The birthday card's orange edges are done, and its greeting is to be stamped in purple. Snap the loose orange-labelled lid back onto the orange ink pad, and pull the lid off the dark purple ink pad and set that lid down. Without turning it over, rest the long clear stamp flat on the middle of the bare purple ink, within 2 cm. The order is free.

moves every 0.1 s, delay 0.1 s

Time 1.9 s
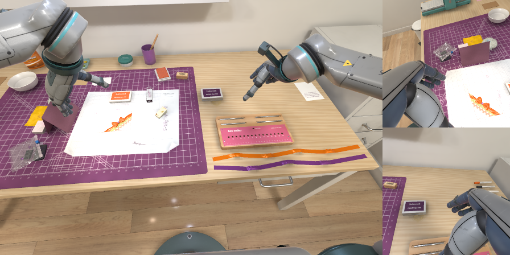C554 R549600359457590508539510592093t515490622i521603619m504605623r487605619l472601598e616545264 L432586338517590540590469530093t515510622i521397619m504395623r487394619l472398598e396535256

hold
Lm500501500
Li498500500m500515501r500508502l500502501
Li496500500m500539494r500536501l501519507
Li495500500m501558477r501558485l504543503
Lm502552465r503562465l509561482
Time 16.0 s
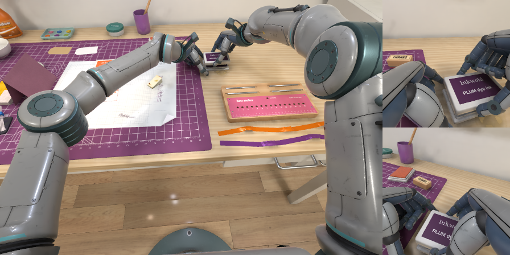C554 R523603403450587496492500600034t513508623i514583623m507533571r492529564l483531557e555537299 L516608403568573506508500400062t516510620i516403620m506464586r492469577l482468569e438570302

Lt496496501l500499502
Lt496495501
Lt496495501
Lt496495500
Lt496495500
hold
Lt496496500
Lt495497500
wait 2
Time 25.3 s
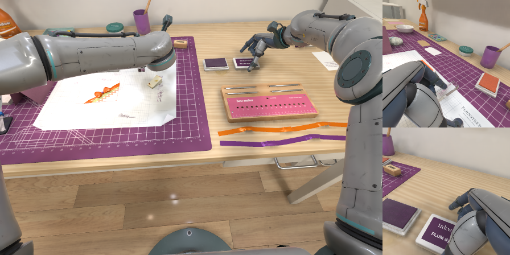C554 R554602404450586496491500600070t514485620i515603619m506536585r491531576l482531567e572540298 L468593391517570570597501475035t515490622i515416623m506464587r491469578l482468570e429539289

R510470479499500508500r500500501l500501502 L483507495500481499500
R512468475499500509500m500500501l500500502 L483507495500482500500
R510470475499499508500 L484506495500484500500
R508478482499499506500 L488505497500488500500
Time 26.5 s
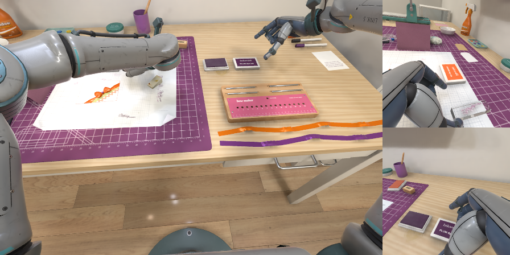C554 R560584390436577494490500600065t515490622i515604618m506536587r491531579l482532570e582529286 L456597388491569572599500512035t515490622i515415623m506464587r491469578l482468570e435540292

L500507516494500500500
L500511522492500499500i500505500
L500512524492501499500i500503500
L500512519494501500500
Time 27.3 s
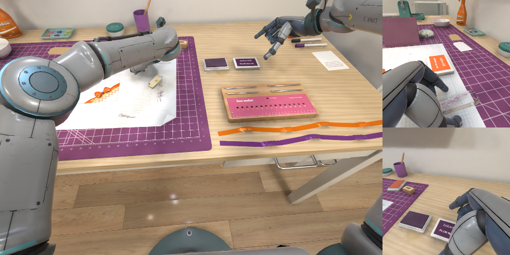C554 R560584390436577494490500600065t515490622i515604618m506536587r491531579l482532570e582529286 L456607400493579561599500511022t515483622i516427623m506464586r491469578l482468570e445552299

Lt499500500i499495500m500500501r500500501l500500501
Lr500500501
Lt499503501r500500501
Lt499496501i500509500r500500499
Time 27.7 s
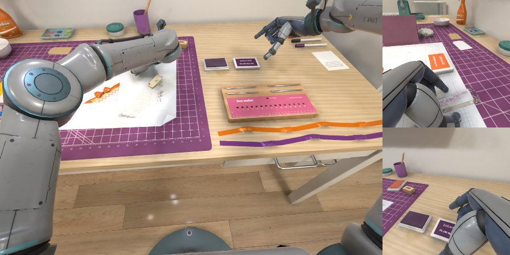C554 R560584390436577494490500600065t515490622i515604618m506536587r491531579l482532570e582529286 L456608400493579561599500511023t516481622i515422623m506464587r491469579l482468570e445552299

Lt499489501i500510500r500500499
Lt499488500i500510500
Lt499487499i501512498
Lt499488499i501506499
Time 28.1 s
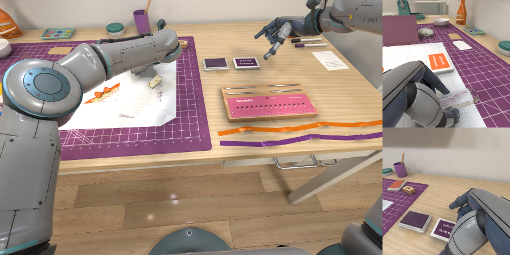C554 R560584390436577494490500600065t515490622i515604618m506536587r491531579l482532570e582529286 L456607400493579561599500511008t516472623i515434623m506464587r491469578l482468570e445552299

Lt499499499i500501500
Lt500489496i501510499m500501497r500501498l501500499
Lt501481491i503522494m500502496r500501496l502501497
L500499500t502474489i505528491m500502496l502501496
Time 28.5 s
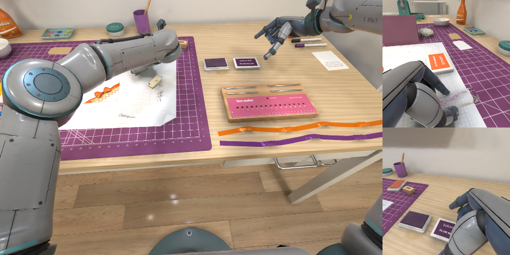C554 R560584390436577494490500600065t515490622i515604618m506536587r491531579l482532570e582529286 L456608400493579561599500511005t516470622i515435623m506465585r491469577l482468569e445552299

L500491500t501482493i503519495m500502496r500501496l502501496
L501481500500501500500t500489497i501510498m500502496r500501496l502501496
L503474500500504500500m500502496r500501496l501501496
L506474499500508500500m500501496r500501496l501501496
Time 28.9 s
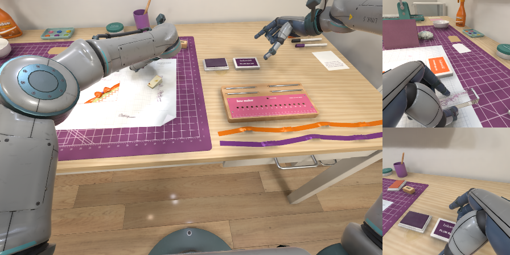C554 R560584390436577494490500600065t515490622i515604618m506536587r491531579l482532570e582529286 L457601400494579561600500509004t515470622i515435623m506467580r492470573l484470564e444549298

L510482499500512500500i502512498m500501496r500501496l501500497
L513491499500515500500t502489497m500501496r500501496l501500497
L514495499500517500500t502489496m500501496r500501496
L515496499499518499500t502488496i501510498m500501496r500501496l500499498
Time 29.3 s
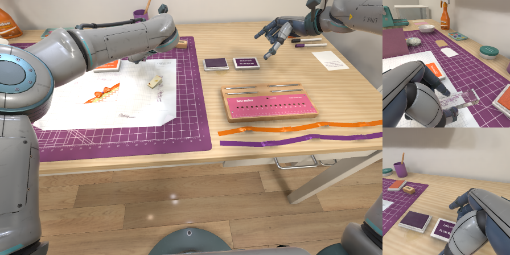C554 R560584390436577494490500600065t515490622i515604618m506536587r491531579l482532570e582529286 L462595400507579561599501487004t516471622i516436623m507468576r492471569l484470560e438544295

L515495499500518499500
L515496499500519500500t501486495i501511497m500500497r500500496l500499499
L515496499500519500500l500499499
L515497499500518500500t502486496
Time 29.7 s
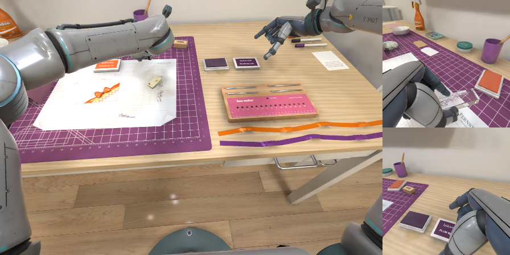C554 R560584390436577494490500600065t515490622i515604618m506536587r491531579l482532570e582529286 L469593399524579557592500461004t516470621i515435622m507469572r492472566l483469557e430543292

L515497499500518500500t501489497i501511498m500499498r500500497
L515498499500518499500
L515499499500518499500r500499498
L515500499500518500500t502488496i502513497
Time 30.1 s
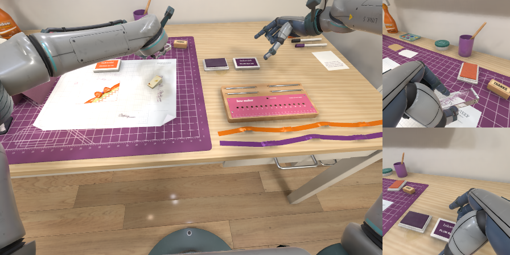C554 R560584390436577494490500600065t515490622i515604618m506536587r491531579l482532570e582529286 L477592398538579548578500437004t516471622i515435623m507468570r492472564l483469556e424544291

L515501500500518500500t502484495i502515497
L515501500499518500500t502487495i502513497m500500499
L515501500499518500500t501485495i502515497
L515502500500518499500t502482493i503517495
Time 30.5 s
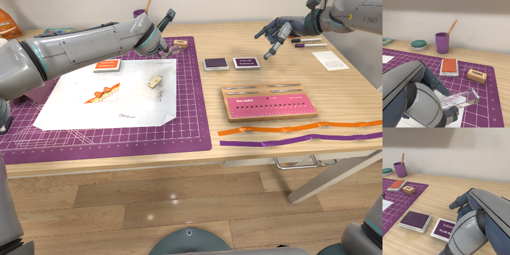C554 R560584390436577494490500600065t515490622i515604618m506536587r491531579l482532570e582529286 L484593398550579535558500419004t516471622i516436622m507468570r492471564l483469557e421548291

L515502500500517499500t501484495i502514497
L515502500500517500500t502481494i503517496
L516502500500518500500t501484495i502515497
L515502500500518500500t502482494i502517496
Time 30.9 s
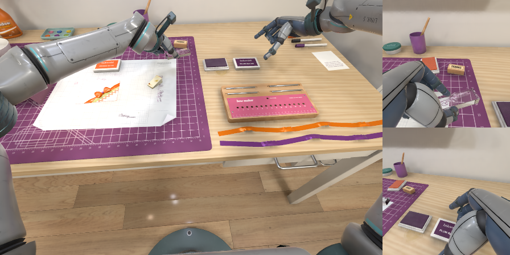C554 R560584390436577494490500600065t515490622i515604618m506536587r491531579l482532570e582529286 L491594397557579521535500406004t516471622i516437622m507468569r492471564l483469557e420553292

L515503500500517500500t502483494i502514496
L514503500500516499500t501486495i501511497r500500498
L510502500500512499500t501488496i501509498
L507501500500508500500i501510498
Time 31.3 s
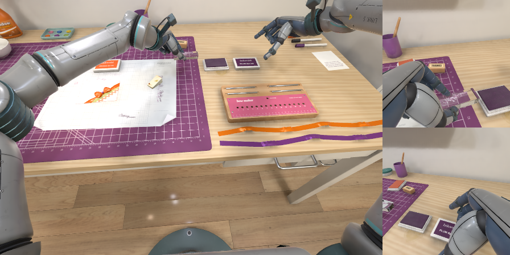C554 R560584390436577494490500600065t515490622i515604618m506536587r491531579l482532570e582529286 L497595397561579508513500401004t516470621i515435622m507468569r492471564l483469556e422558295

L504500500500505500500
Lt501490497i502512498
hold
hold
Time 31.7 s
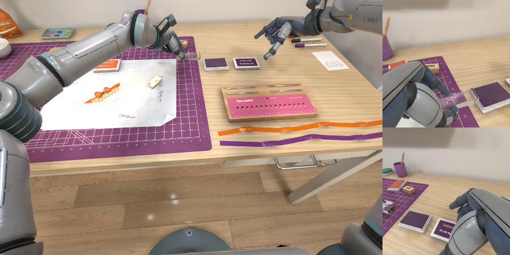C554 R560584390436577494490500600065t515490622i515604618m506536587r491531579l482532570e582529286 L498595397562579505509500400004t516471622i516436623m507468569r492471564l483469556e423560295

L509500502
L520500504
L531501506
L537502508
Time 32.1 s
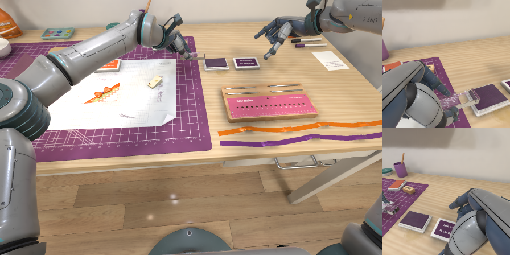C554 R560584390436577494490500600065t515490622i515604618m506536587r491531579l482532570e582529286 L506595398562579505508499400004t516471622i516436623m507468569r492471564l483469556e429560298

L541502509t502486496
L539502509501499500500t502484495i502514497
L530504506t502481494i502517496
L519507504t502479492i502520494
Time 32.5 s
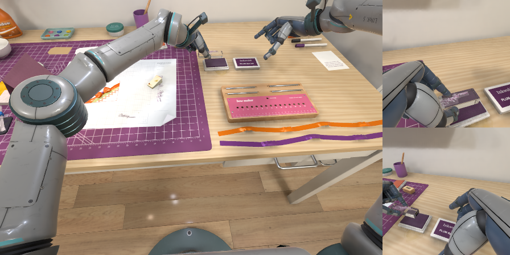C554 R560584390436577494490500600065t515490622i515604618m506536587r491531579l482532570e581529286 L521596402562579505509500400004t517471622i516437622m507468569r492471564l483469556e445562301

L510509503t502481493i502517495
L505511501t501488496i501509498
L501511500
L500510500t501492498i501508499
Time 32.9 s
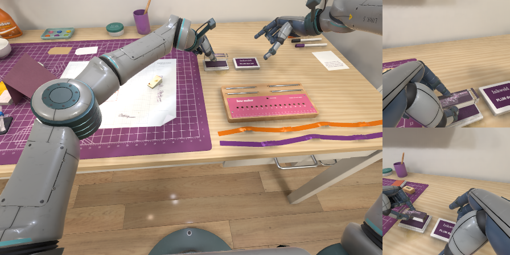C554 R560584390436577494490500600065t515490622i515604618m506536587r491531579l482532570e581529286 L524601402562579506509500400004t517471621i515435623m507468569r492471564l483469556e448564302

L499506500t500497499i500503499r500500499
L500502500t500501500i501500500r500499500
Lt500503500i500497500r499500500
Lt500505500i500495500r500500499
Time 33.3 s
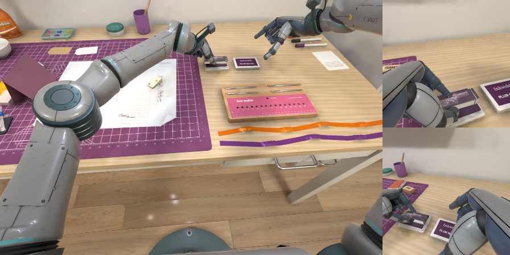C554 R560584390436577494490500600065t515490622i515604618m506536587r491531579l482532570e582529286 L524602402562579506509500400007t516473622i516434623m507468569r493471564l483469557e448565302

L500500500t499517500i499482500m500499508r500501505l500500506
Lt499515500i499484500m500499507r500501506l500500509
Lt499511500m500498512r499498510l500501508
Lt499503500m500498507r499498507l500499507
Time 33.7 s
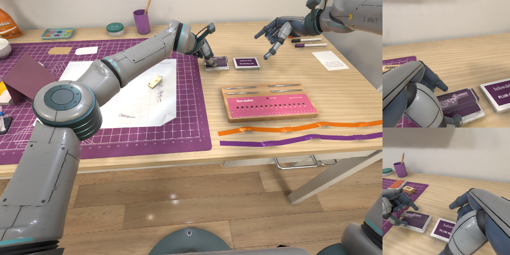C554 R560584390436577494490500600065t515490622i515604618m506536587r491531579l482532570e582529286 L524602402562579506509500400030t515488622i515418623m507467577r492471571l483469564e448565302

Lm500498506r499498505
Lr499499503l500498504
Lm500499503r500499502
L500499500m499499503l500499502
L499493500r500500501l500500502
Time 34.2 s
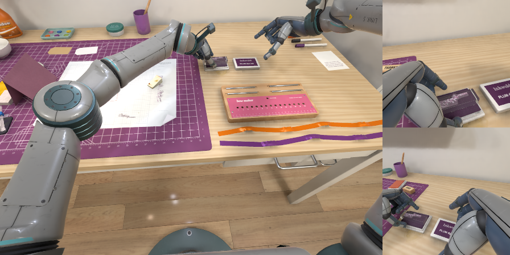C554 R560584390436577494490500600065t515490622i515604618m506536587r491531579l482532570e582529286 L524602402562579506509500400032t515488622i515417623m507465584r492469577l482468569e448565302

L498486500m500499503
L494481499
L489480499
L482481499
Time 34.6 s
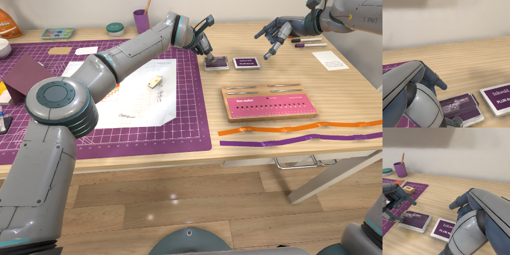C554 R560584390436577494490500600065t515490622i515604618m506536587r491531579l482532570e582529286 L522595402562578506509500400033t515488622i515417623m507464587r491469579l482468570e446562301

L478485498
L480488498
L486492498
L493496499
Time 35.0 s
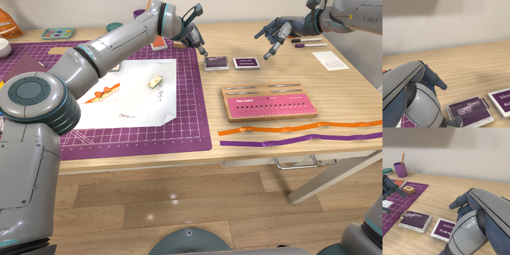C554 R560584390436577494490500600065t515490622i515604618m506536587r491531579l482532570e582529286 L514590401562579506509500400033t515488622i515417623m507464587r491469579l482468570e439559300

hold
hold
Li500499500
Lt516492501i501492499m499498505r500499501
Lt541472495i503470491m497476528r499494514l500499505
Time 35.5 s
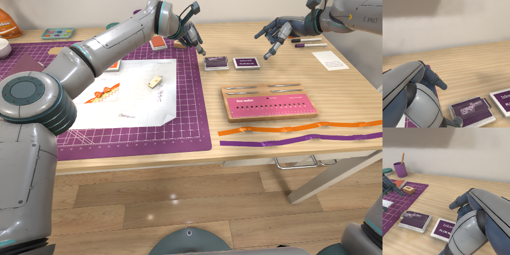C554 R560584390436577494490500600065t515490622i515604618m506536587r491531579l482532570e582529286 L513589401562579506509500400033t517487622i515415623m506463588r491469579l482468570e438559300

Lt553449480i507454479m495428534r494454539l492480526
Lt539433463i508455473m498402512r492415530l482443530
Lt504430454i509473479m500411485r493404503l477423512
Lt488453468i506489489l485431487
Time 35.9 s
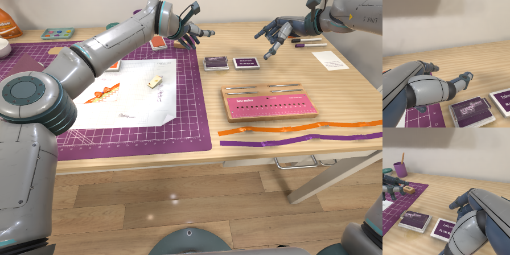C554 R560584390436577494490500600065t515490622i515604618m506536587r491531579l482532570e582529286 L513589401562579506509500400037t574420589i523365598m503371614r484394616l466420603e438559300

Lt482476485m502481485l492463481
Lt490495499i501497496m501494493r500490491l500486488
L499500500500500501500t495498500r500494494l501495495
L494501501501500503500m500498498
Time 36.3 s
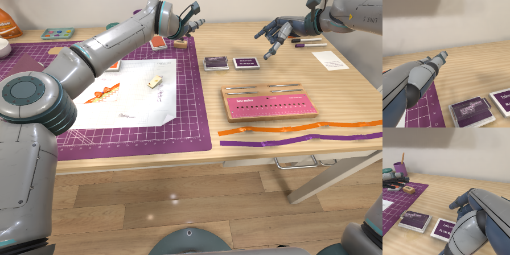C554 R560584390436577494490500600065t515490622i515604618m506536587r491531579l482532570e582529286 L513589401561579506509500400026t556397575i526361593m504351598r483363597l460381583e438559300

L487501501502501506500r500497497
L477502501504501510500r500498498
L470504501505500513500r500498498
L466506501506500515500m500499499
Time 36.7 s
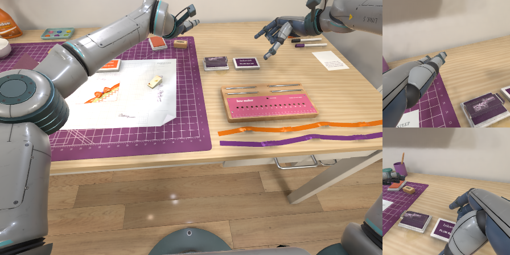C554 R560584390436577494490500600065t515490622i515604618m506536587r491531579l482532570e582529286 L503591402550586510508507401026t556396574i527360592m504350597r483359593l461380582e434556298

L465509501506501515500m500501500
L465511501506501515500m500501500
L465513501506501516500
L465515501506501516500
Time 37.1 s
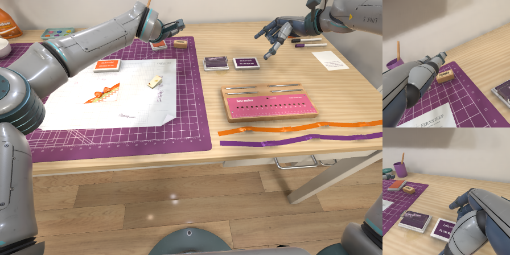C554 R560584390436577494490500600065t515490622i515604618m506536587r491531579l482532570e582529286 L488596403529594519504518402025t556396574i527360592m504351597r483359592l461380582e427553295

L465518501506501516500
L467519501505501515500m500500501
L470519501505500513500
L477516501504500510500m500499500
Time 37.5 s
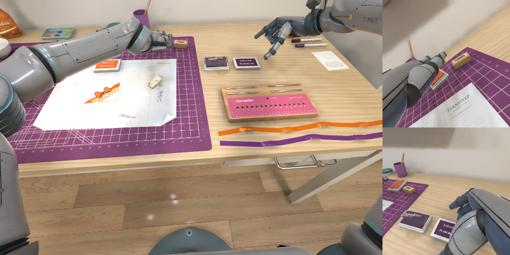C554 R560584390436577494490500600065t515490622i515604618m506536587r491531579l482532570e582529286 L472604404508596527498527404025t556396574i527360592m504351598r483359592l461380582e422552293

L485510501503500507500
L493505500
L498501500500500501500
hold
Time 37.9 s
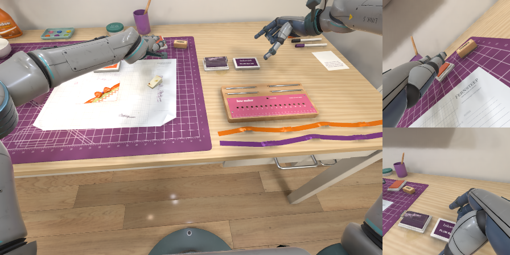C554 R560584390436577494490500600065t515490622i515604618m506536587r491531579l482532570e582529286 L468606404502596529496529405026t556396574i527360592m504350597r483359592l461380582e421552292

L501500500
L501501501
L501504508
L502507517
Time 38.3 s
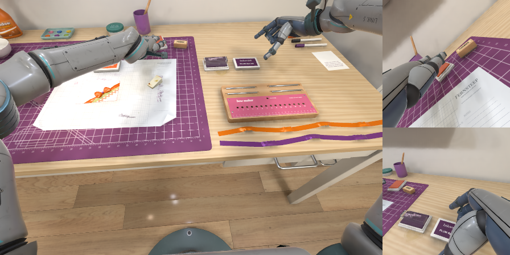C554 R560583390436577494490500600065t515490622i515604618m506536587r491531579l482532570e582529286 L468607406502596529496529404026t556396574i526360592m504350597r483359592l461380582e422553293

L504512524
L504513527
L503514521501501501500
L501513513
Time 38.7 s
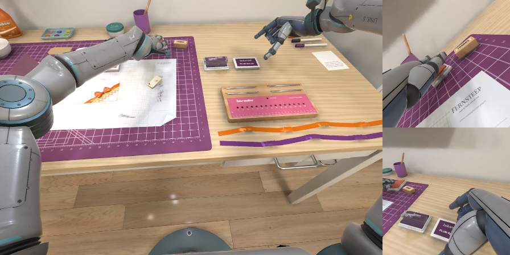C554 R560584390436577494490500600065t515490622i515604618m506536587r491531579l482532570e581529286 L470613415502596529495529404026t556396574i527360592m504350597r483359592l461380582e432561299

L500513507
L501513504500499500500
L501511500500498500500
L503509494500496500500m500502502
